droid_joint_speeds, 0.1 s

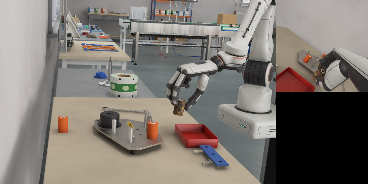R joints -37 -7 137 -101 41 105, 545 200 981, 36 -4 -93, 93 -9 36, 29, tips 22 38 176, 33 88 178, 8 89 178, -14 60 80, -31 60 72. Torso joints 468. Base. Camera 1187 1467 1347, -34 -91 -23, -94 33 6

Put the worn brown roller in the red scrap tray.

[-0.27, -0.06, 0.24, -0.07, 0.08, 0.18, 0.89, 0.000, 0.000, 0.000, 0.000, 0.000, 0.000, 0.000, 0.000, 0.000, 0.000, 0.000, 0.000, 0.000, 0.000, 0.000, 0.000, 0.000, 0.000, 0.00]
